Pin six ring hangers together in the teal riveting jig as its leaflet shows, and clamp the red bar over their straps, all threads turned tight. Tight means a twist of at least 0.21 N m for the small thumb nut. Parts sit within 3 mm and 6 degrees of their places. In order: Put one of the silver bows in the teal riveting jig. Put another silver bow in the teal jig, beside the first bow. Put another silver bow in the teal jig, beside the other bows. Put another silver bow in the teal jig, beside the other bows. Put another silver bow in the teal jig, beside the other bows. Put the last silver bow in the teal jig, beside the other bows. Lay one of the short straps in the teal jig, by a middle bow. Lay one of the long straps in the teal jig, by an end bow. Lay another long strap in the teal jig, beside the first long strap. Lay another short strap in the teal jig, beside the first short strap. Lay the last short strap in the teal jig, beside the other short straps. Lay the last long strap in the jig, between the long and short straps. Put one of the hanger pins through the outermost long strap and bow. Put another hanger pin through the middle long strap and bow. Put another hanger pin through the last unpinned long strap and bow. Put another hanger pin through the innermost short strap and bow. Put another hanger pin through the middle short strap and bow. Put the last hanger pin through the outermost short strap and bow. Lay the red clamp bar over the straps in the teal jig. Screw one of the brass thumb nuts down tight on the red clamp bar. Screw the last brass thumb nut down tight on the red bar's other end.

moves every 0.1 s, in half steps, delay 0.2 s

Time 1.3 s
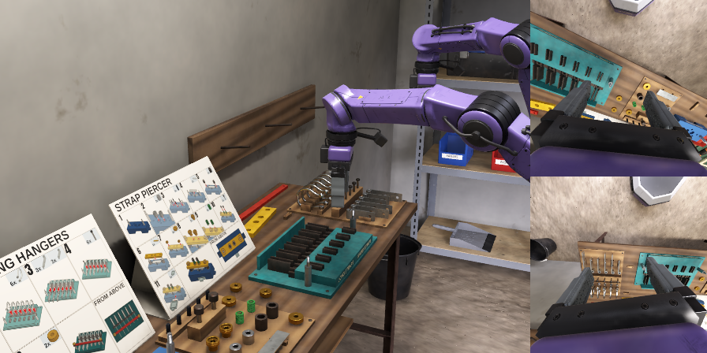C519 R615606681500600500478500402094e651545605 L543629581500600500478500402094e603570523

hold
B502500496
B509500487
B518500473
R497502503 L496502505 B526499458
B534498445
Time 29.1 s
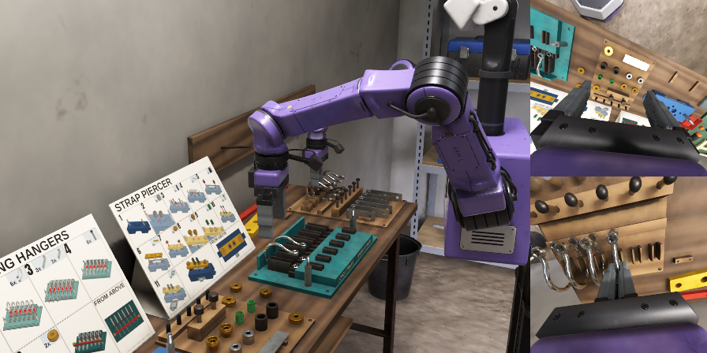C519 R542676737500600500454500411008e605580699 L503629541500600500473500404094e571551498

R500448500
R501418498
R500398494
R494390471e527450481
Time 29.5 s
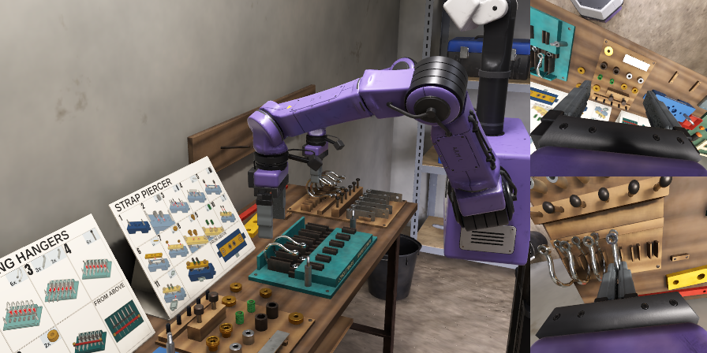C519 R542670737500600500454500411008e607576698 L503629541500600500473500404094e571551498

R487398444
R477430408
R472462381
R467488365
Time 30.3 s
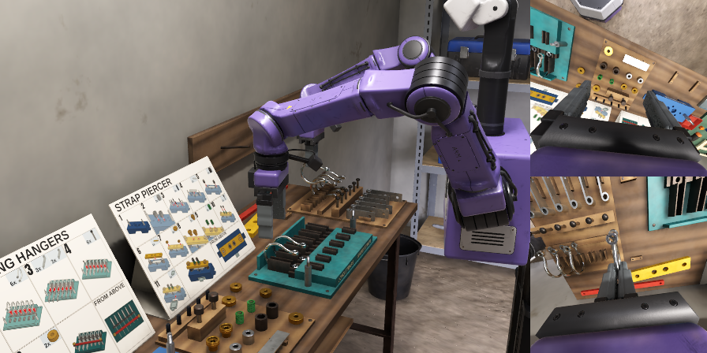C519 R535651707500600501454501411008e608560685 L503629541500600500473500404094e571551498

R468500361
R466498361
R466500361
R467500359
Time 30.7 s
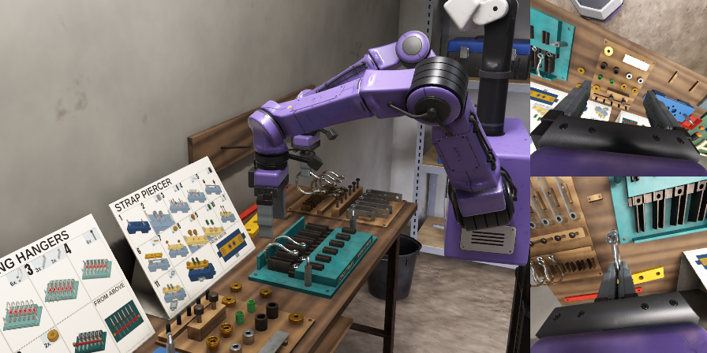C519 R529652684500600501454501411008e603556676 L503629541500600500473500404094e571551498

R468500359
R468500361e465498435
R468500361e465502435
R467502365e463508435
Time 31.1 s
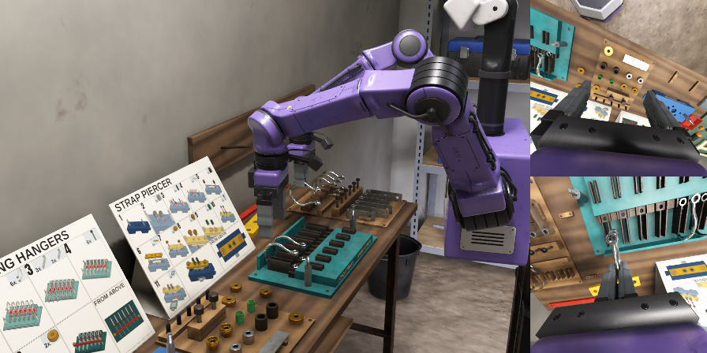C519 R524652660500600501454501411008e596554663 L503629541500600500473500404094e571551498

R469510372e461512434
R476530399
R484548433
R493552467
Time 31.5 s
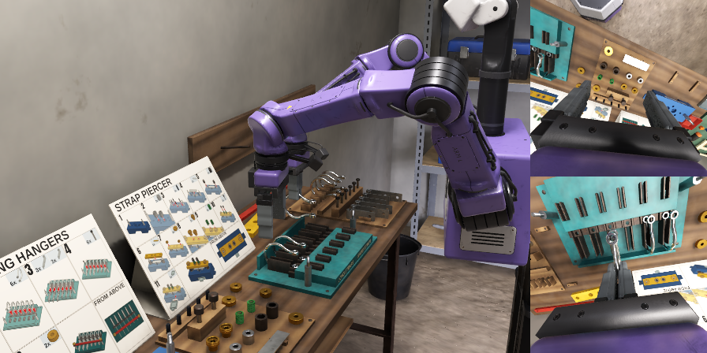C519 R519653638500600501454501411008e590556652 L503629541500600500473500404094e571551498

R497542489
R501524498
hold
R500502500
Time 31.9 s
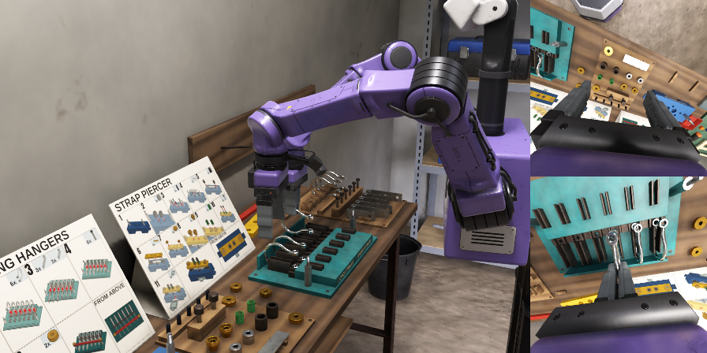C519 R518661634500600500454500411008e586559650 L503629541500600500473500404094e571551498

hold
hold
hold
hold
hold
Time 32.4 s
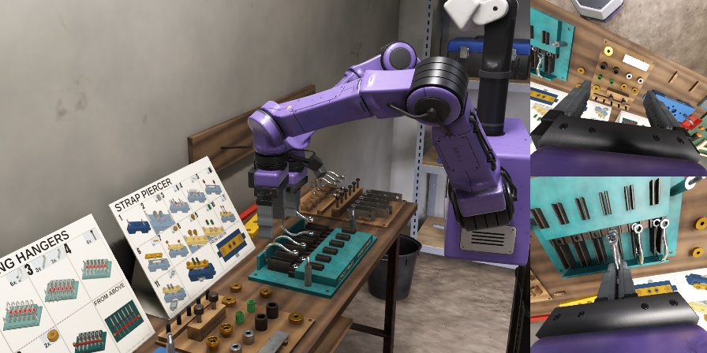C519 R518661634500600500454500411008e585559650 L503629541500600500473500404094e571551498

R502512501
R502526501
R502536501
R500534500
R500530500
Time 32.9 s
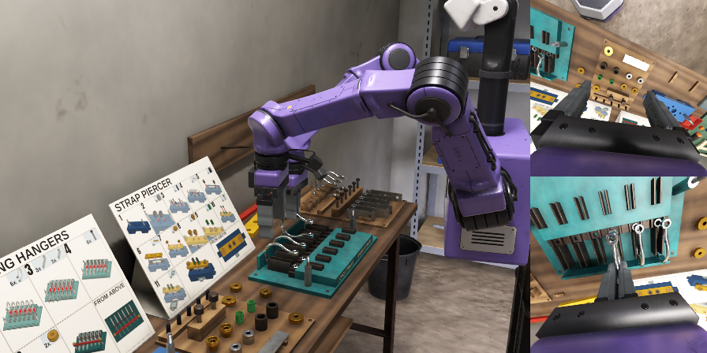C519 R518665634500600500454500411008e584561650 L503629541500600500473500404094e571551498

R500526500
R502524501
R500522500
R500522500
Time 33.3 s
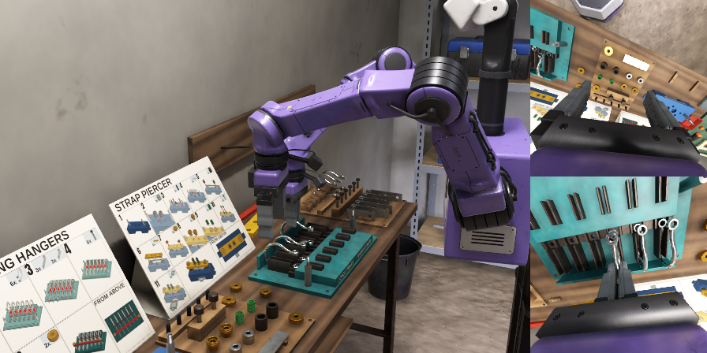C519 R518670634500600500454500411008e582563649 L503629541500600500473500404094e571551498

R500522500
R500522500
R502518501
R500512500
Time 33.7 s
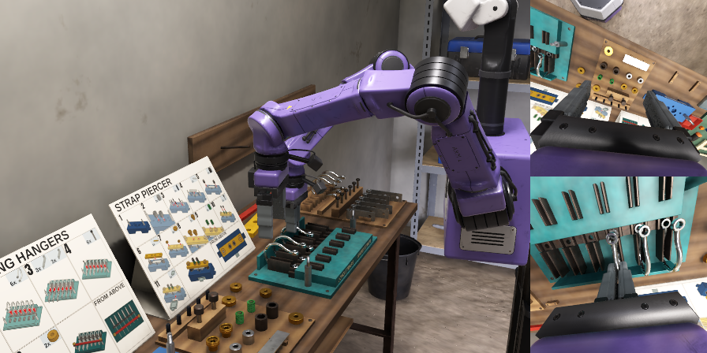C519 R518673634500600500454500411008e581565649 L503629541500600500473500404094e571551498

hold
hold
hold
R502500501500500500522
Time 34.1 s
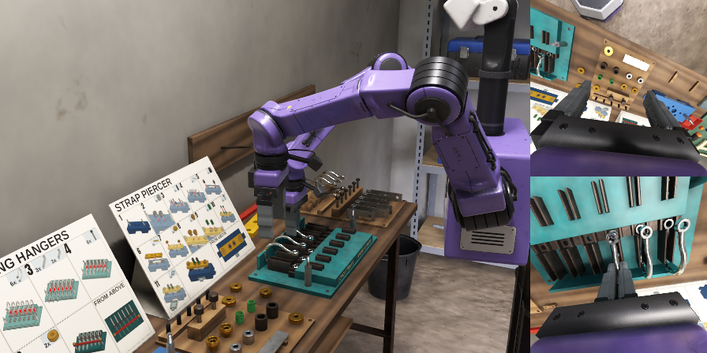C519 R518675634500600500454500411008e580566649 L503629541500600500473500404094e571551498

hold
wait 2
R500496500
R501476502
R503454511
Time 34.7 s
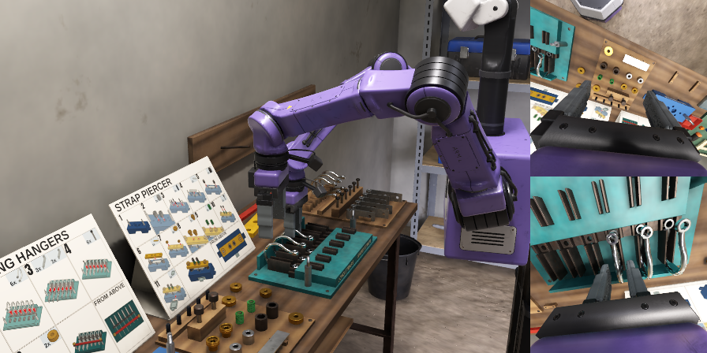C519 R518675634500600500454500411030e580566649 L503629541500600500473500404094e571551498

R510442543
R522448580
R529468613e541476573
R534484631
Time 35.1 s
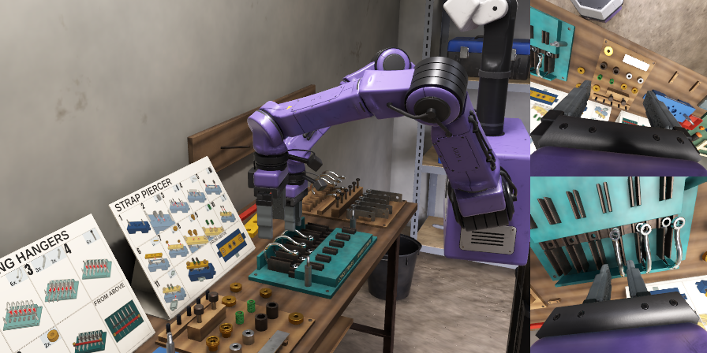C519 R519668638500600500454500411030e585561652 L503629541500600500473500404094e571551498

R537496638
R537500638
R539500637
R537500638
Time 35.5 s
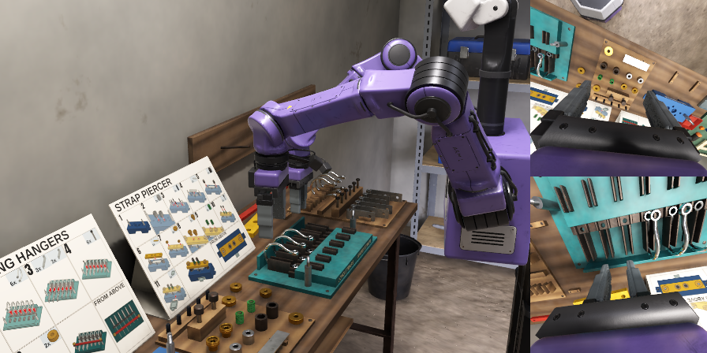C519 R524665659500600500454500411030e591559666 L503629541500600500473500404094e571551498

R537500638
R536500640e542516571
R538500638
R538500638
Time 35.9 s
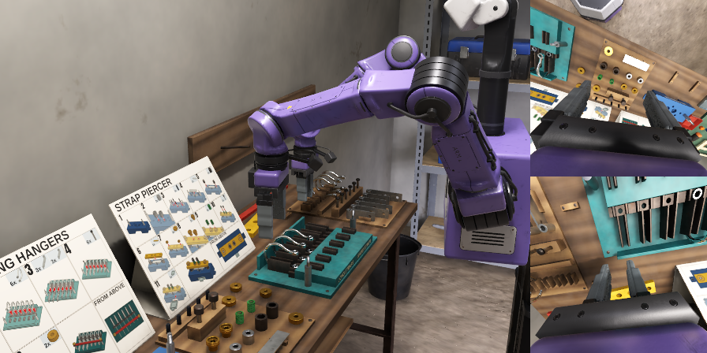C519 R530665682500600500454500411030e598560677 L503629541500600500473500404094e571551498

R537500638
R537500638
R537500638
R537500638e530540553
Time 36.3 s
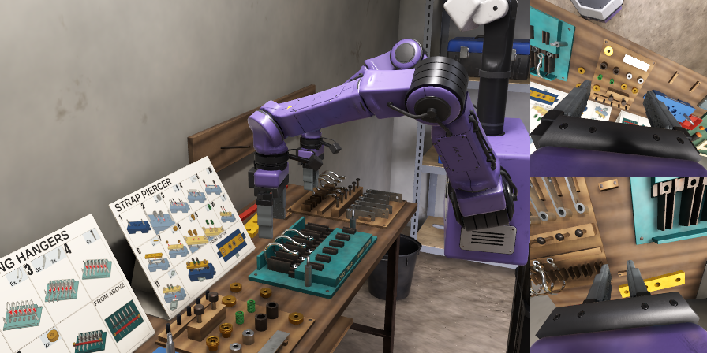C519 R536665706500600500454500411030e604564688 L503629541500600500473500404094e571551498

R537500636e527546552
R536502632
R532500618
R526502597
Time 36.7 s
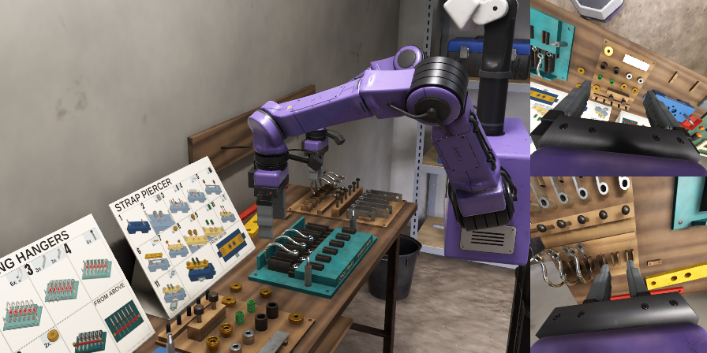C519 R542665729500600499454500411030e609572696 L503629541500600500473500404094e571551498

R516506565
R508512538
R504512516
hold
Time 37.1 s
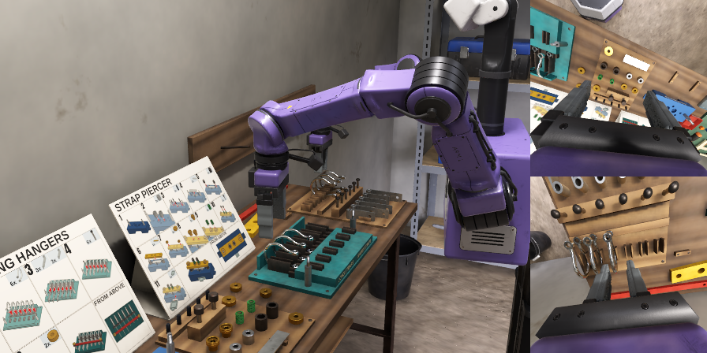C519 R547666744500600499454500411030e609578700 L503629541500600500473500404094e571551498

hold
R500500500
hold
hold
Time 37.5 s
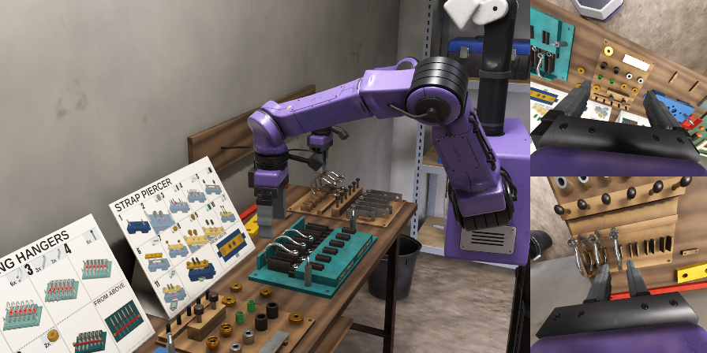C519 R547667746500600500454500411030e609578701 L503629541500600500473500404094e571551498

R500514500
R500530500
R500542500
R500544500
R500536500
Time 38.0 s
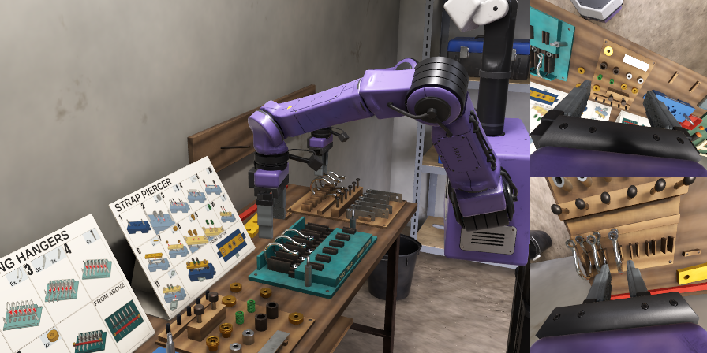C519 R547671746500600500454500411030e608580701 L503629541500600500473500404094e571551498

R501526498
hold
hold
hold
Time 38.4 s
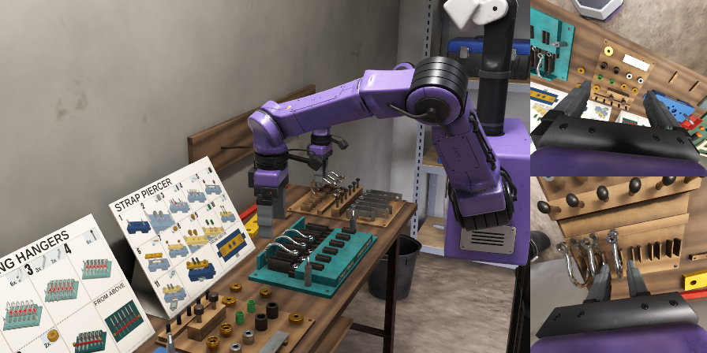C519 R547676745500600500454500411030e607582701 L503629541500600500473500404094e571551498

R500500500500500500476
hold
hold
hold
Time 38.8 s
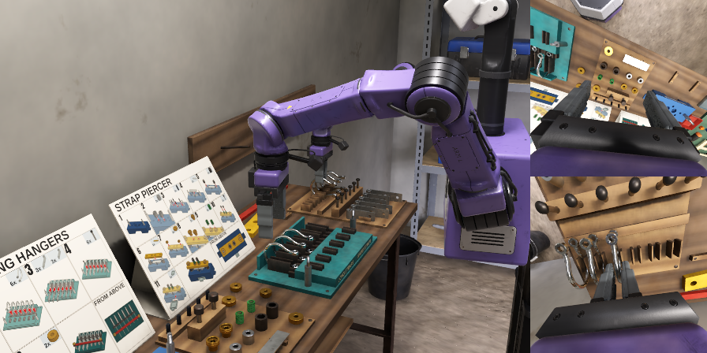C519 R547676745500600500454500411008e607582701 L503629541500600500473500404094e571551498

R500496500
R500476500500500500497
R500450500
R500420500
R499400496
R495392474e526450483
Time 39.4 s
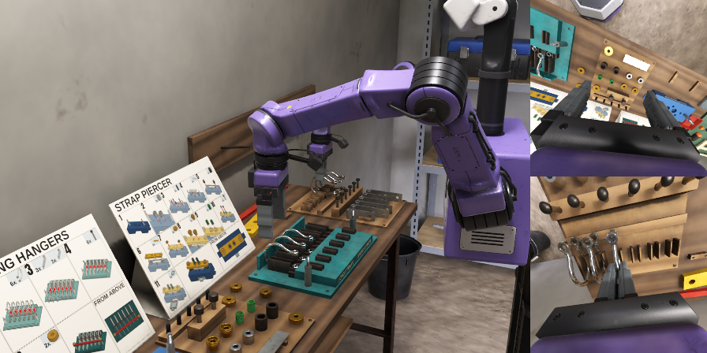C519 R547672746500600500454500411008e608579701 L503629541500600500473500404094e571551498

R489398447
R480428411
R473460386
R470486368
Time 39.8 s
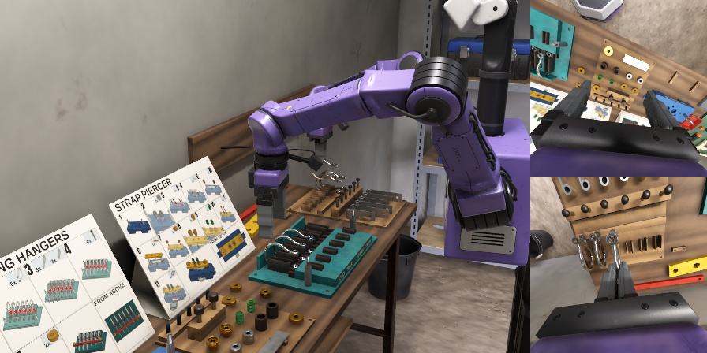C519 R546655741500600500454500411008e612570697 L503629541500600500473500404094e571551498

R467496363
R468498361e486460454
R468500361
R470500362
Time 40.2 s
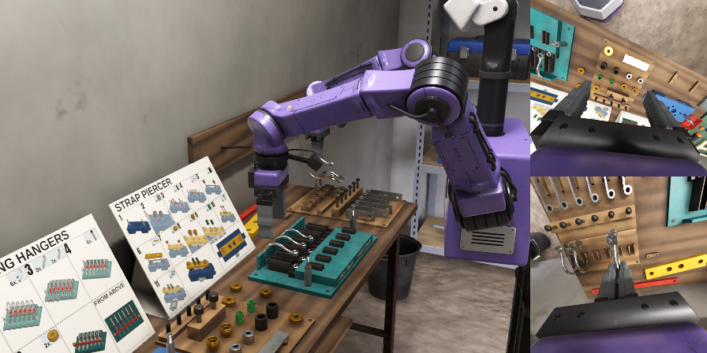C519 R541652720500600501454501411008e611561688 L503629541500600500473500404094e571551498

R468500361
R468498361
R468498361e471478443
R470500362e468482445
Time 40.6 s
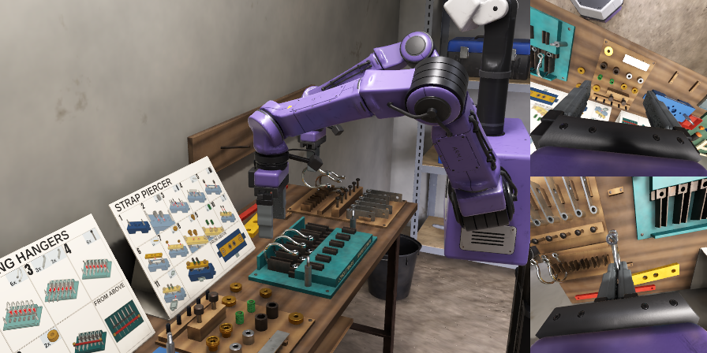C519 R535652697500600500454500411008e607556679 L503629541500600500473500404094e571551498

R470500362e467486442
R467500363e464490437
R467500363
R469504366
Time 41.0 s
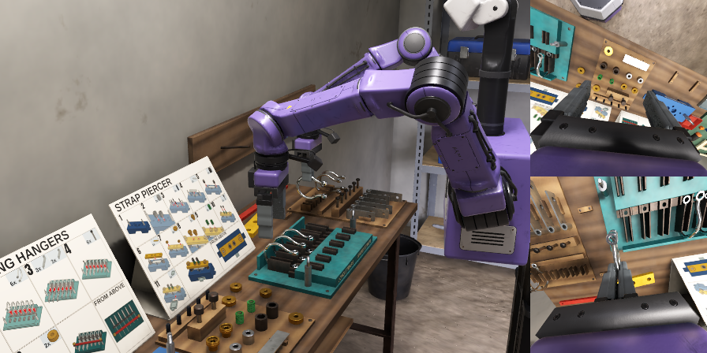C519 R530651674500600501454501411008e601553669 L503629541500600500473500404094e571550498

R471512373
R479532402
R486550435
R493550469
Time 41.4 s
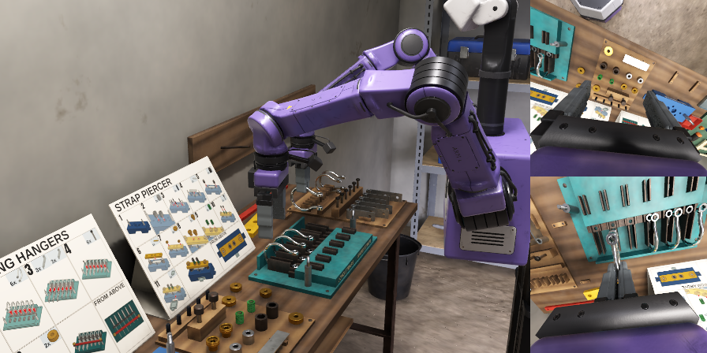C519 R525653651500600501454501411008e594553658 L503629541500600500473500404094e571551498

R497540489
R499522498
hold
hold
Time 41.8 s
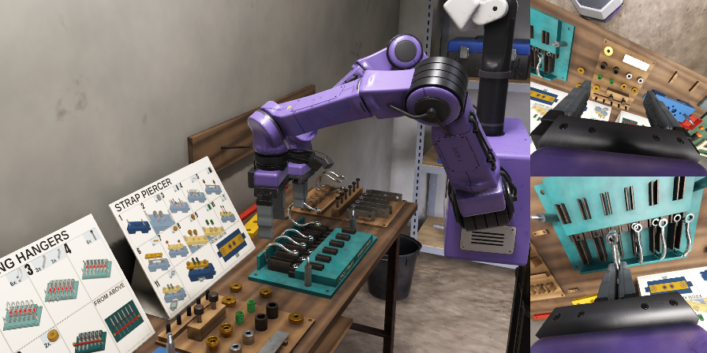C519 R523660645500600500454500411008e590556655 L503629541500600500473500404094e571551498

hold
hold
R501514502
R502528501
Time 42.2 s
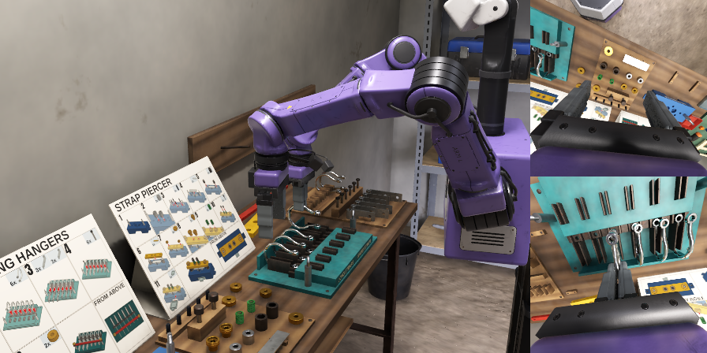C519 R523661645500600500454500411008e590556655 L503629541500600500473500404094e571551498

R502536501
R501534498
R500530500
R500526500
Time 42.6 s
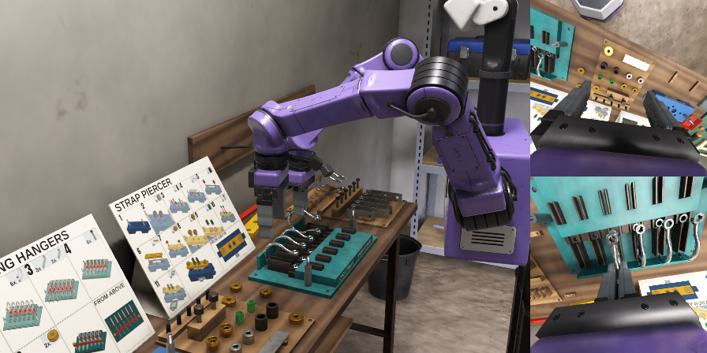C519 R523666645500600500454500411008e588558655 L503629541500600500473500404094e571551498

R502524501
R500522500
R502524501
R500524500
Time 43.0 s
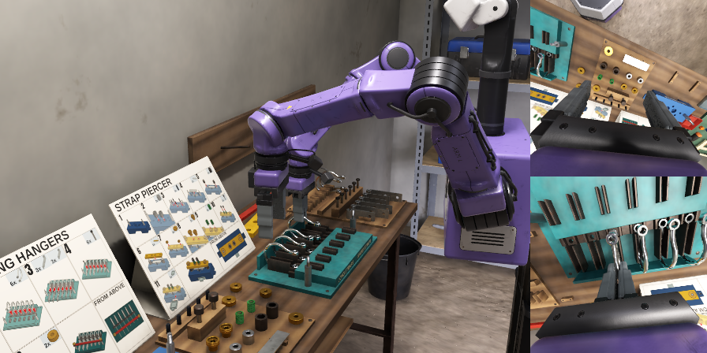C519 R523671645500600500454500411008e586560655 L503629541500600500473500404094e571551498

R500522500
R500518500
hold
hold
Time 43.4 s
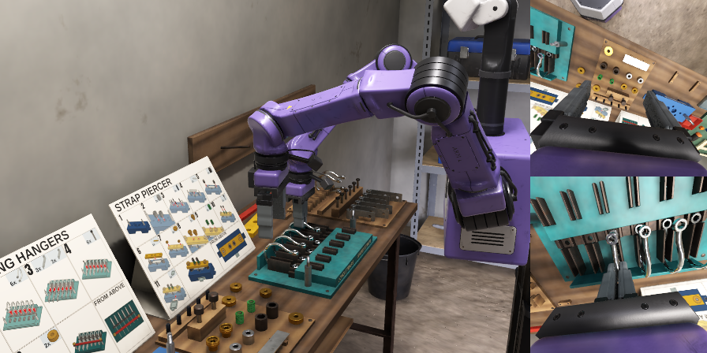C519 R523674645500600500454500411008e584562654 L503629541500600500473500404094e571551498

hold
hold
R502500501500500500522
hold
hold
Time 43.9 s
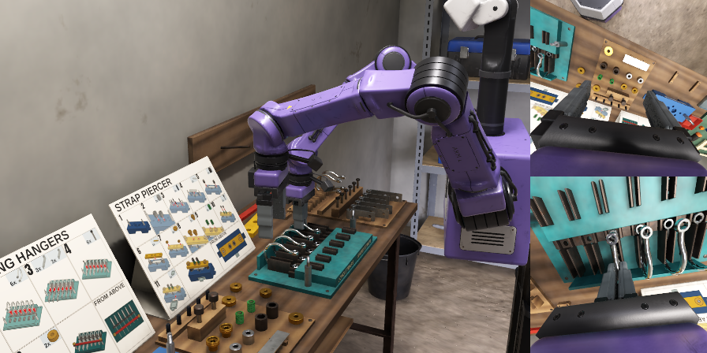C519 R523675645500600500454500411016e584562654 L503629541500600500473500404094e571551498

R500500500
R500488500e506496508
R501464502
R505448524
R515444561
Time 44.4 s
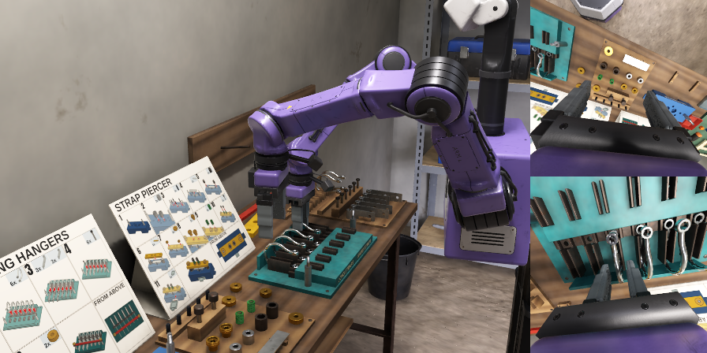C519 R524674645500600500454500411030e585562655 L503629541500600500473500404094e571551498

R524458595
R531476620
R534490631
R535498635
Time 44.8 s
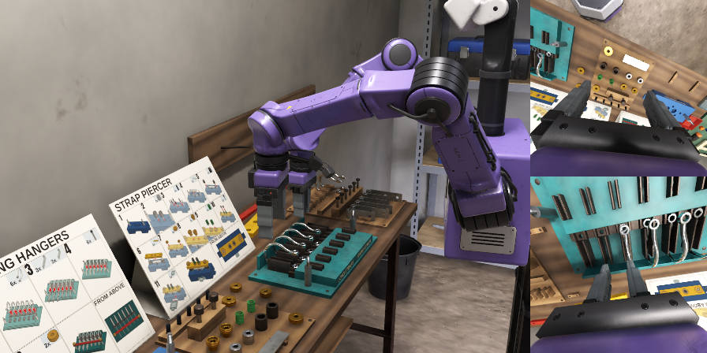C519 R526666655500600500454500411030e592557663 L503629541500600500473500404094e571551498

R537500636e541508575
R537500636e541514573
R537500636e542518571
R535500637
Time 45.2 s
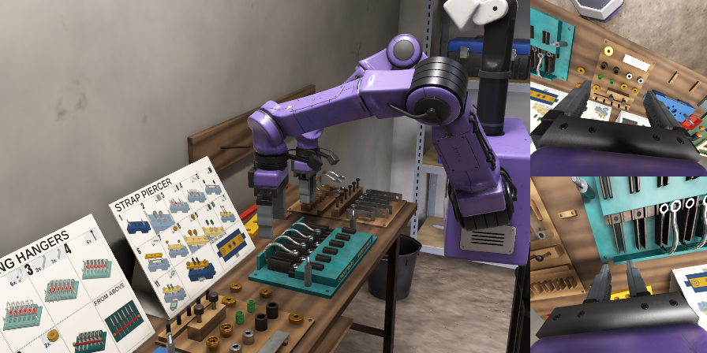C519 R532665678500600500454500411030e598558675 L503629541500600500473500404094e571551498

R535500637
R535500637
R535500635
R535500635
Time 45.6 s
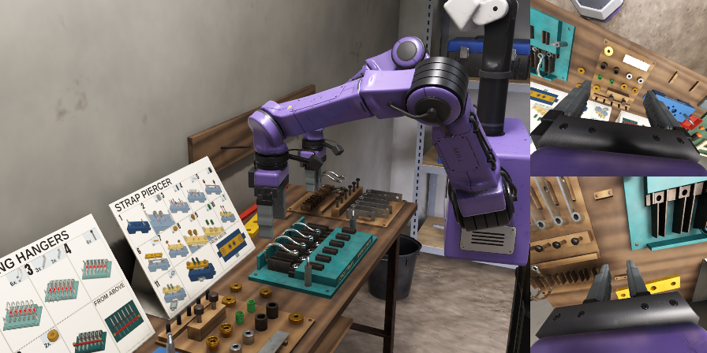C519 R538665701500600499454499411030e605562686 L503629541500600500473500404094e571551498

R537500636e528540552
R537500638e527544552
R535500635e521550548
R534500633
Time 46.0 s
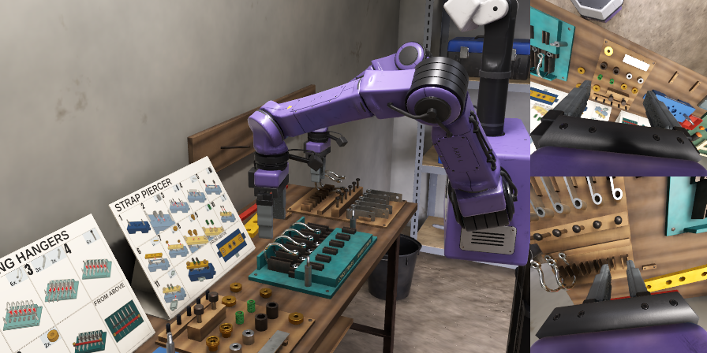C519 R544665724500600499454499411030e610569695 L503629541500600500473500404094e571551498

R531502622
R527500606
R521504579
R513510550
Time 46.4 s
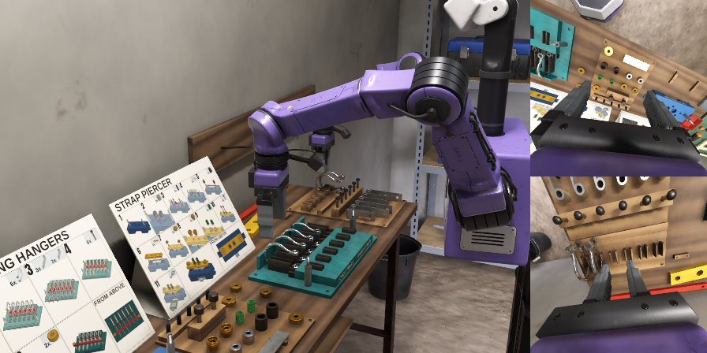C519 R549665746500600499454499411030e611578701 L503629541500600500473500404094e571551498

R505512524
hold
R499504502
hold
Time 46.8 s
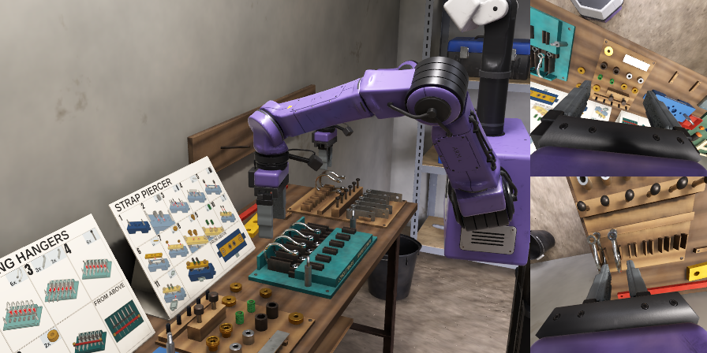C519 R552667754500600500454500411030e610582703 L503629541500600500473500404094e571551498

hold
R500514500
R500528500
R498542499
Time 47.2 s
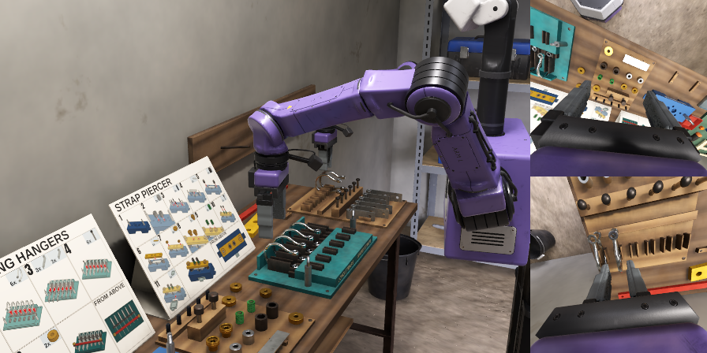C519 R552668754500600500454500411030e610582703 L503629541500600500473500404094e571551498

R500544500
R498538499
R500526500
R500514500
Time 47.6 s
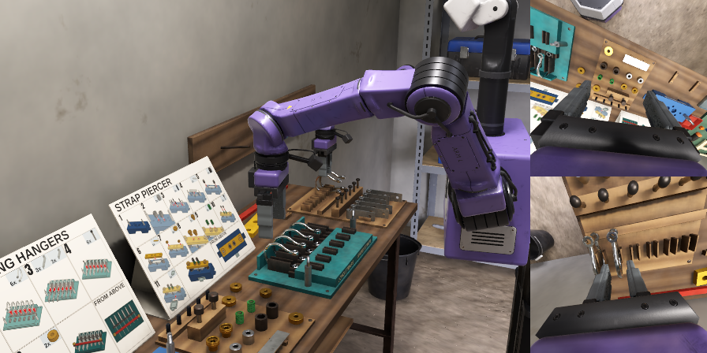C519 R551675754500600500454500411030e608585703 L503629541500600500473500404094e571551498

hold
hold
R500500500500500500476
hold
